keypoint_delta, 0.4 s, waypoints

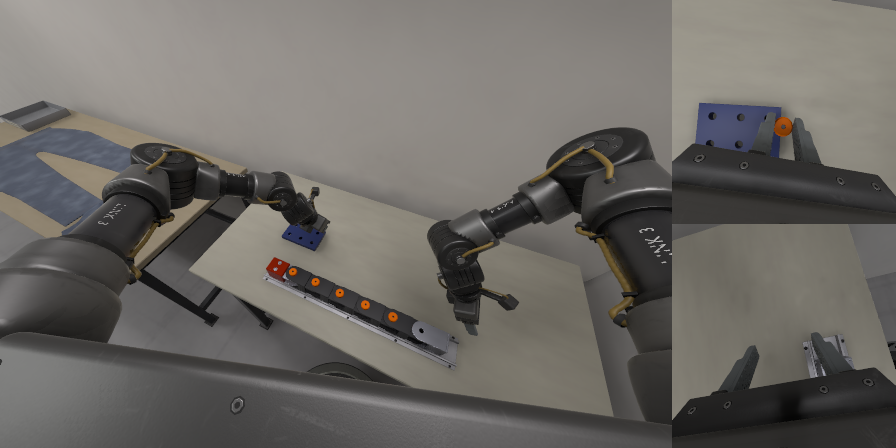R 370 627 176, 48 85 -23, -42 0 -91, 74. L -56 655 505, 26 88 40, 83 1 -56, 24. Base. Camera 745, 0 79 62, 100 0 0

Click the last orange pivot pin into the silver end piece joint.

R580499546501499502502500502 L575492436504500487532500483 B500500500
